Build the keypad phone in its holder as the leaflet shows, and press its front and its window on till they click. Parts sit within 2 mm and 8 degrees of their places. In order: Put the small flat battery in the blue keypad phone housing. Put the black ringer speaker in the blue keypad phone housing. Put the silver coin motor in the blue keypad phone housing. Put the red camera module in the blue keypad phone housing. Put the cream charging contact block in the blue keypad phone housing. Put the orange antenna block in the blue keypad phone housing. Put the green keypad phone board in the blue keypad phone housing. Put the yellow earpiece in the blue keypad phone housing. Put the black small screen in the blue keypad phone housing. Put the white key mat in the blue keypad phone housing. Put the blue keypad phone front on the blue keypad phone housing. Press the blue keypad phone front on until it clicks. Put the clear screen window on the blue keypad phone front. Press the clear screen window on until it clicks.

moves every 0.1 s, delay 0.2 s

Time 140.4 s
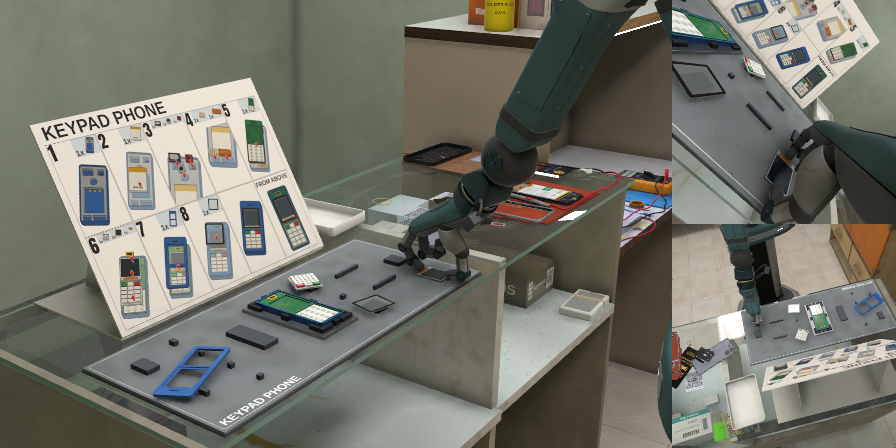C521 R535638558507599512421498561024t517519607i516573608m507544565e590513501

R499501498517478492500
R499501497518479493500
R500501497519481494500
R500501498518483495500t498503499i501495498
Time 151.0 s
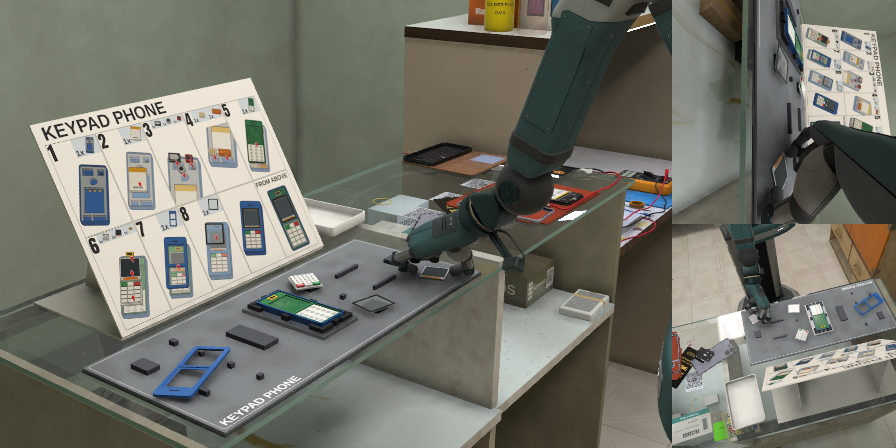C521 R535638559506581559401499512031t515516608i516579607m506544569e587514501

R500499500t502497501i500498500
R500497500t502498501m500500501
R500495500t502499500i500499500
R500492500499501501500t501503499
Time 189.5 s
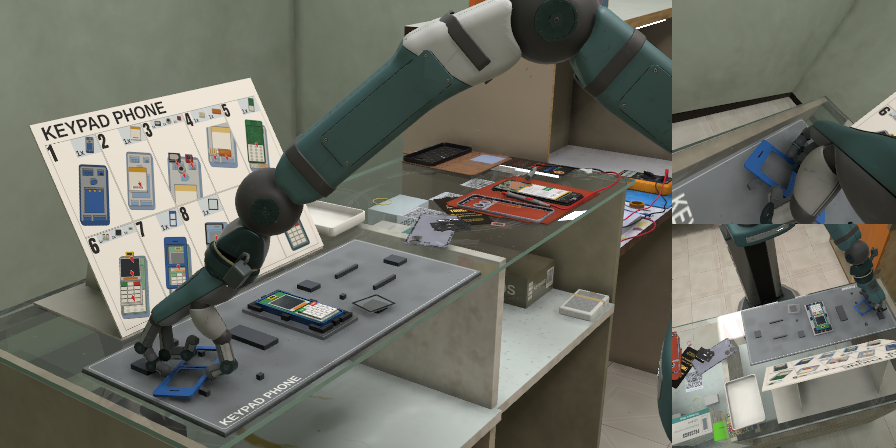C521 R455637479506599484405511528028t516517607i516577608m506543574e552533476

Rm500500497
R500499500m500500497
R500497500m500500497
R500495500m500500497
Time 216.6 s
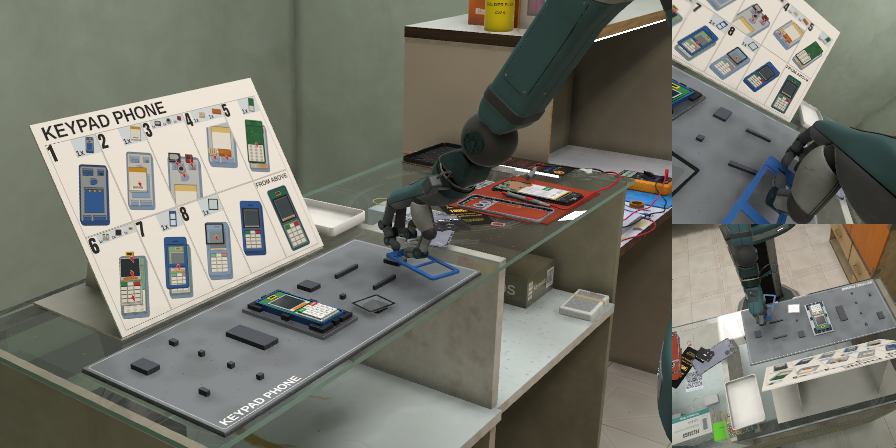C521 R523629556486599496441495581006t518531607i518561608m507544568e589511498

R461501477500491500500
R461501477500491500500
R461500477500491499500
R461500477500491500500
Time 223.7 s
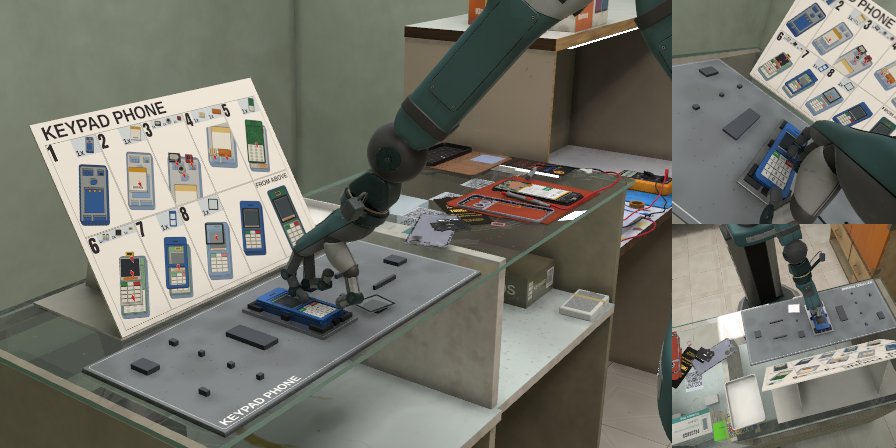C521 R493632517502598479421514560031t516515608i516579608m507544574e575515489

R501511500
R501512499
R501513498i499503504
R502512498i499505505
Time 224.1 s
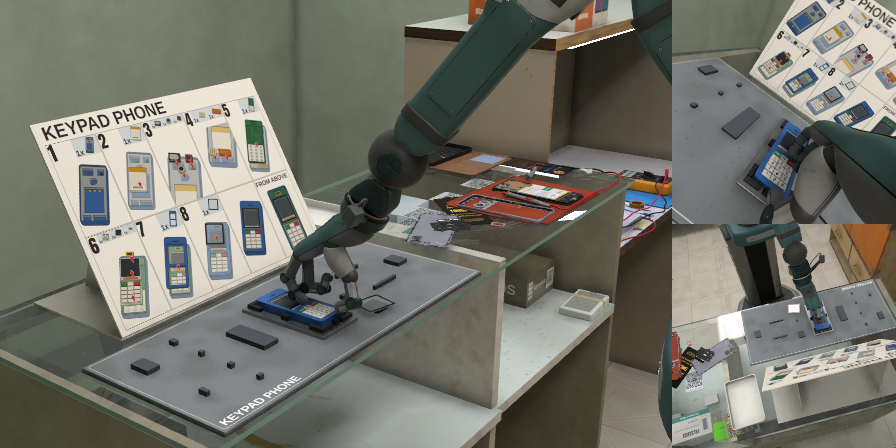C521 R493634518500598480421512560030t516515608i517576605m507544574e574516489

Ri498506506
Ri498507507
Ri497508507
Ri497509507
Ri497511507
R502511497t500502500i498505505
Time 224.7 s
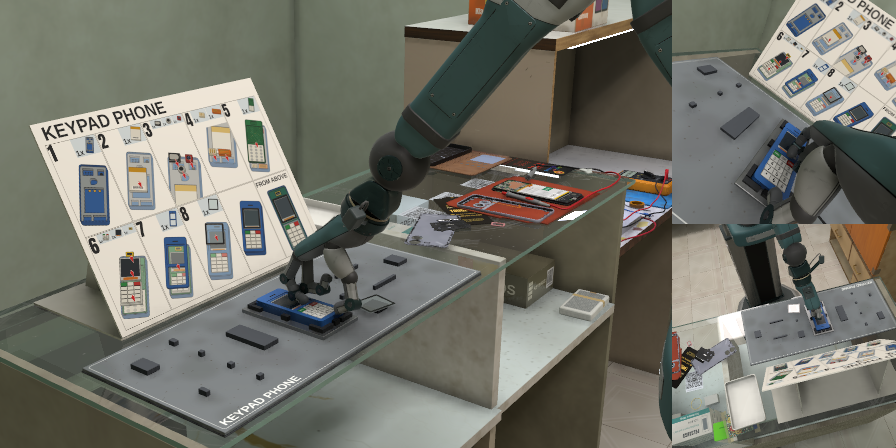C521 R493634518499598481421511560029t516515608i517575605m507544574e574516490

R502504497i500500502m500500499
R502497497t500503500i500498501m500500497
R503494498498501498500
R506493501499502500500m500500497
R516494509500505504500t500500499i499502501m500500503
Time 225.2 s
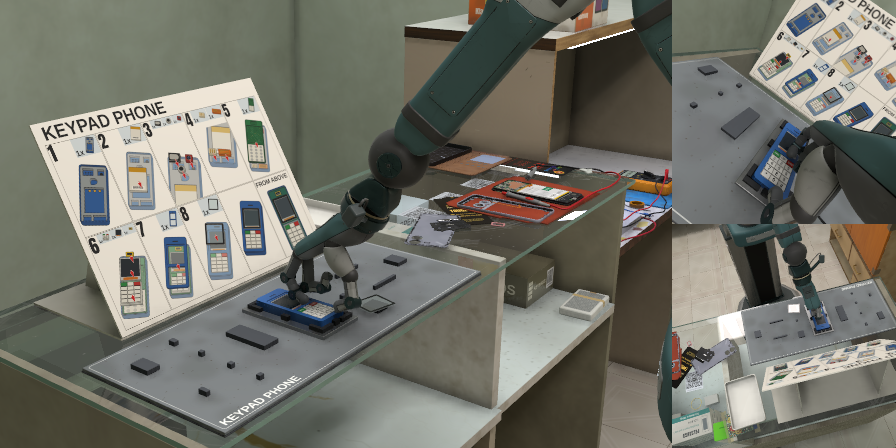C521 R493633518501598480421513560028t516517608i517575607m507544573e575516489

R527495516501509507500
R538497523502512509500
R542501525502514510500i500501500
R534504521502512509500
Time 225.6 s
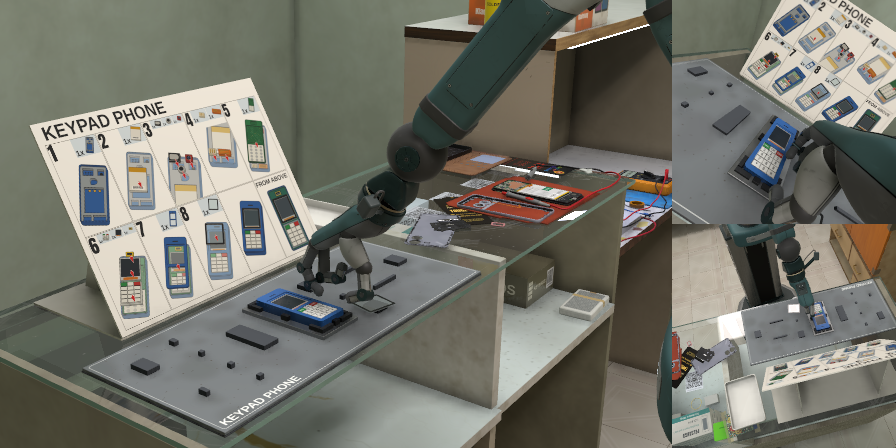C521 R499631521494598481425509566027t516518607i516575608m507544573e580513489

R523504514502508506500
R512503508
hold
hold
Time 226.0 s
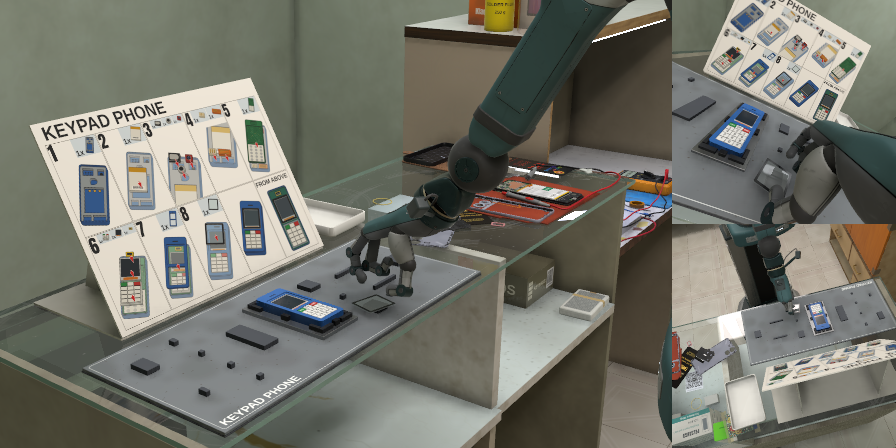C521 R511631528480597485435499576027t516517607i516576608m507544574e587510490

hold
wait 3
R499500499
R498501498499500500500
R496503497
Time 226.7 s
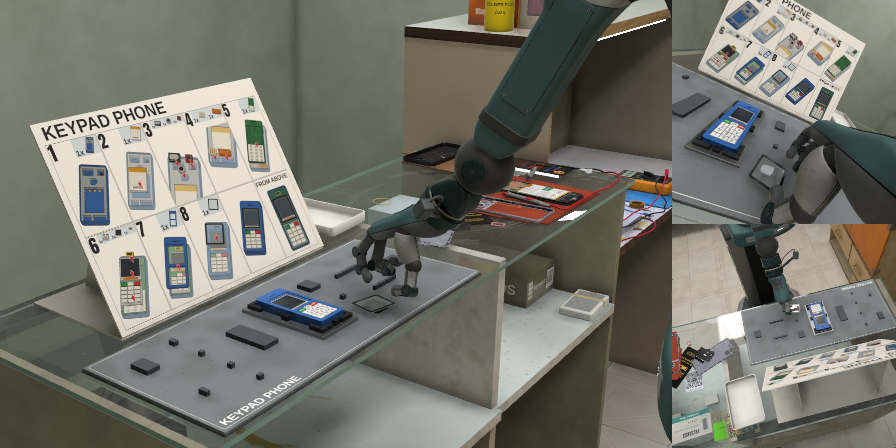C521 R513632530479597486437498577027t516517607i516576608m507544574e587510490

R495506497499500501500
R495509497
R497510498
R498510499
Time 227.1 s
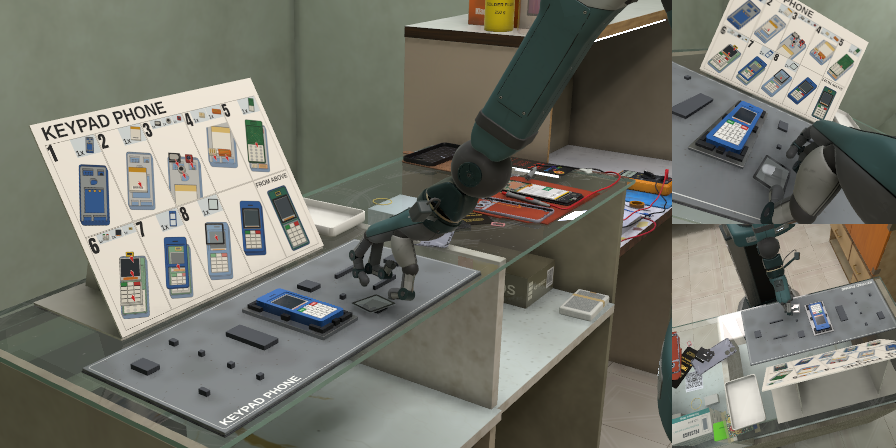C521 R512633529479596485437498578027t516517607i516576608m507544574e586511491

R499508500
hold
hold
hold
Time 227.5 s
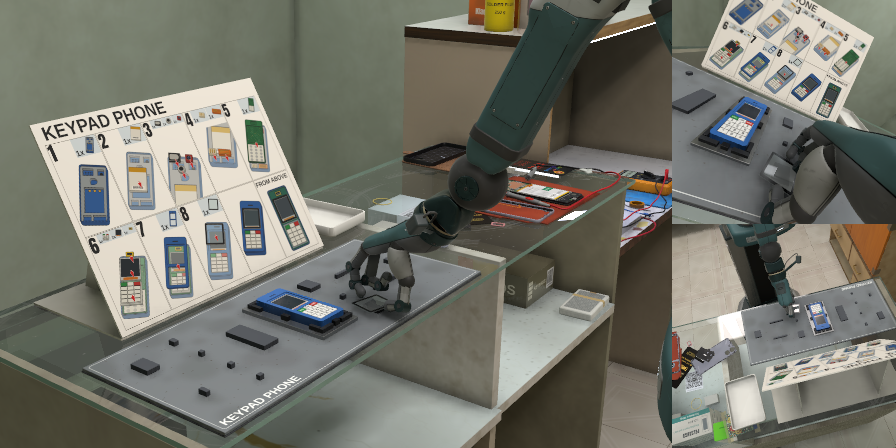C521 R511637528478596484437498577027t516517607i516576608m507544574e582513492

Rt501506500i501495500
hold
Ri501495500
Rt500498500i500499500
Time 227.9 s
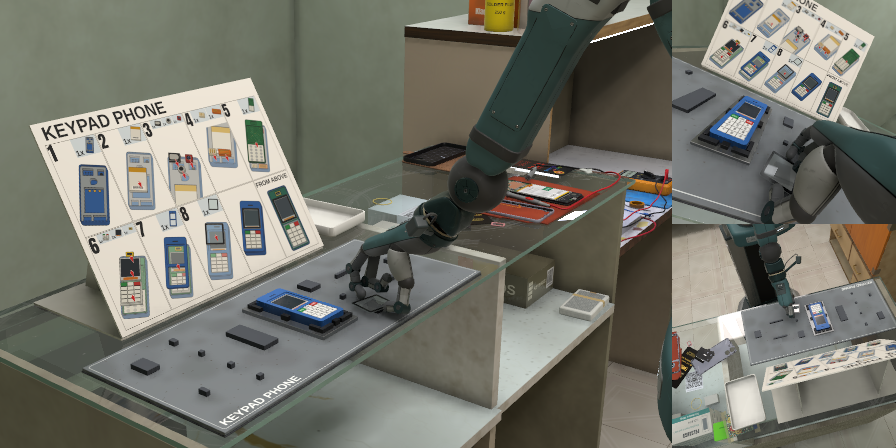C521 R511637528478596484437498577024t516520607i517574608m507544574e582513492

Rt500499499i500498499m500500498
Rm500500497
Rt500501499i500498499m500500497
Rt500502500i500498500m500500497
Rt500502500i500498500m500500497
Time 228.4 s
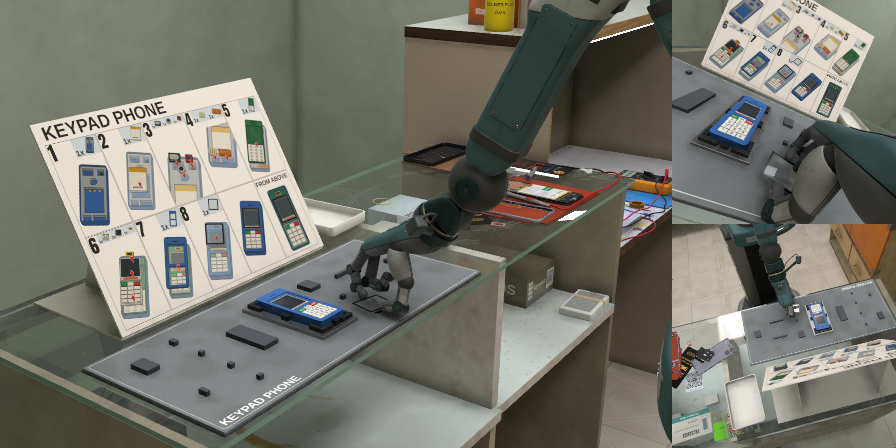C521 R511637528478596484437498577022t517520606i517571607m507544572e582513492

hold
R500501500
R500499500
R500496500
R499492497500499500500
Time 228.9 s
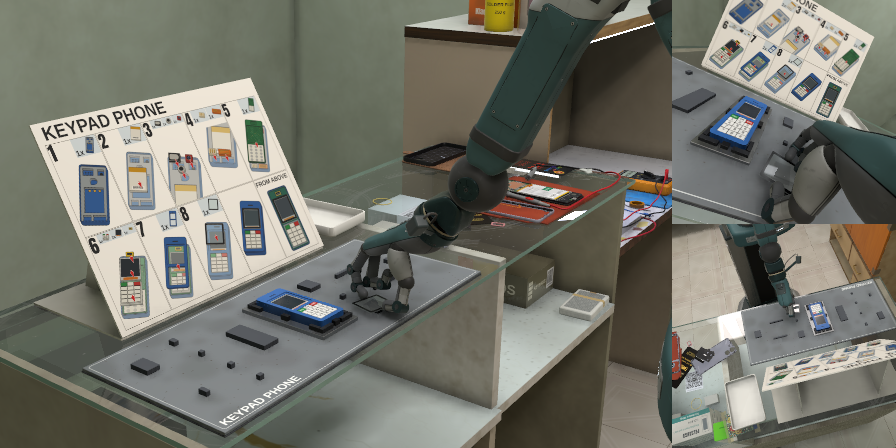C521 R511637528478596484437498577022t517521607i517571607m507544569e582513492

R496488493500498500500
R491486485500496500500
R485487475500493500500
R480491466500491500500
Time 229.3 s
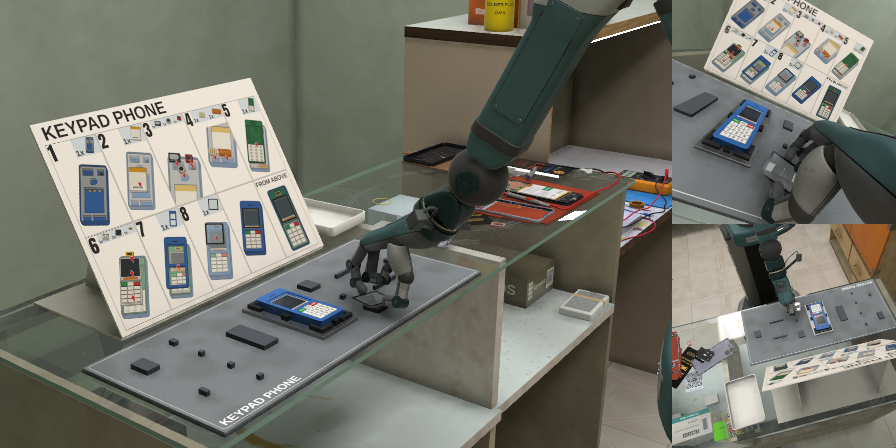C521 R510634527478596484436498577021t517521607i517571608m507544569e584511491

R476495459500489500500
R474498455500488500500
R473500453500488500500
R475504456499489500500
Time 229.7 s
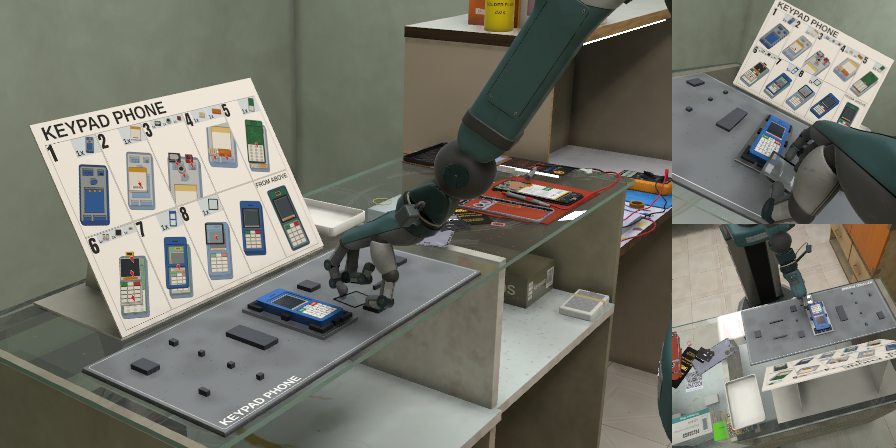C521 R503630514481596482427498568021t517521607i517571608m507544569e584510486

R479509463499491500500
R485513473499494500500
R491515483500496501500
R496515491500498501500
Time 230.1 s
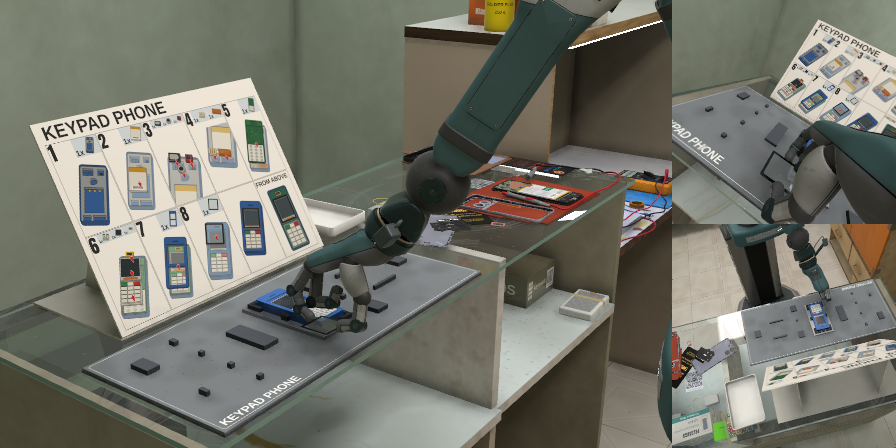C521 R494631499484596479418498557021t517521607i517571608m507544569e579512481

R499513496
R499507499497503502500
R501503500493509505500
R502501500489514508500
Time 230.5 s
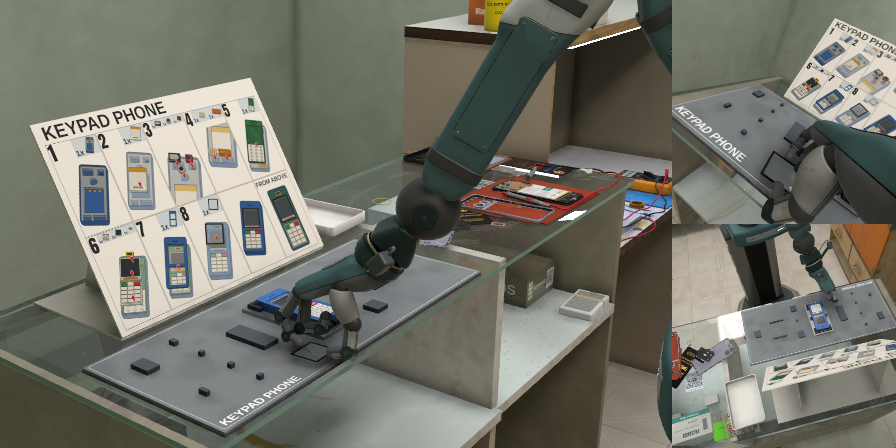C521 R491638493484596478415498553021t517521607i517571608m507544569e573515481

R502502500486517512500
R502502501485518514500
R502502501485517515500
R501502501489512512500
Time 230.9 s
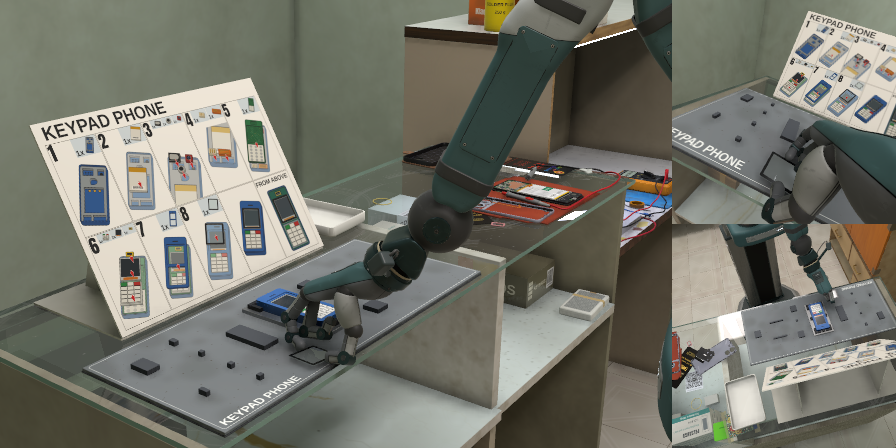C521 R490638492470590469426498567021t516521606i517572608m507544569e572516481

R501501501495506507500
hold
R500501501
hold
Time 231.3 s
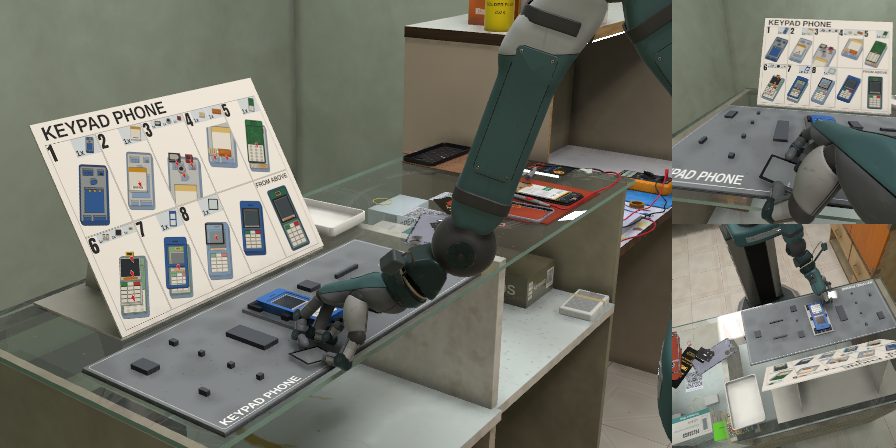C521 R490638492450579463439498579022t517521606i517572608m507544569e569518482

Ri501498500
R500500501t499500500i500499500
R500499501t500498500i500502500
R500498501t499495500i499505499
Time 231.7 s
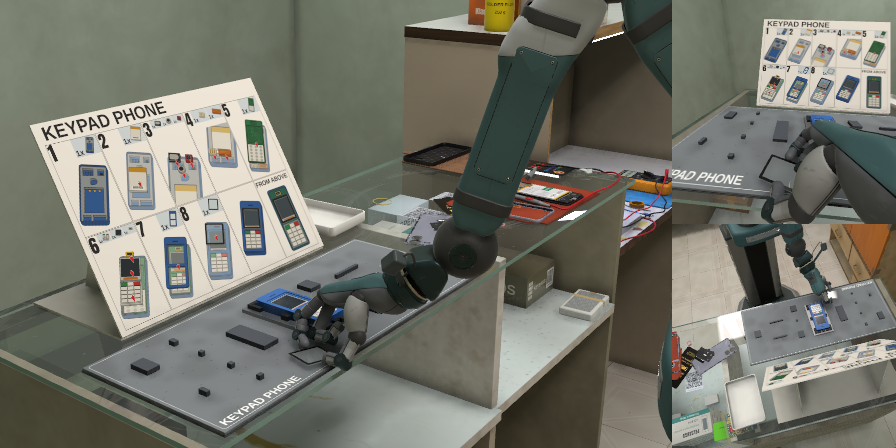C521 R490638492450578463439498579022t517521606i517572608m507544569e569518482

R500496500t499492503i499508502m500500501
R500495500t499494502i499506502m500500503
R500492500t499497502m500500504
R500489500502498499500m500500504
